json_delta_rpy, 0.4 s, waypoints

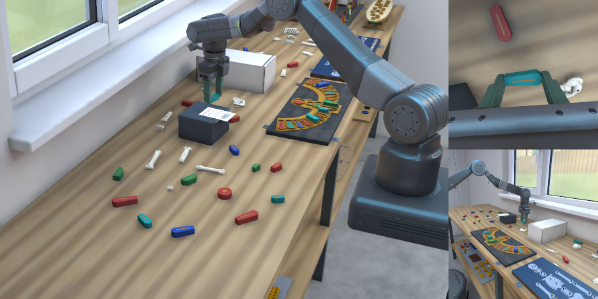R 695 -343 49, 0 0 -100, -21 -98 0, 55. Base. Camera 35 1392 833, 30 -83 -47, -94 -35 3

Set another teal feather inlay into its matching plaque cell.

{"arm": {"position": {"x": -57.3, "y": 10.6, "z": 30.0}, "rotation": {"roll": 0.1, "pitch": 0.3, "yaw": -26.9}, "grip": 0.43}}
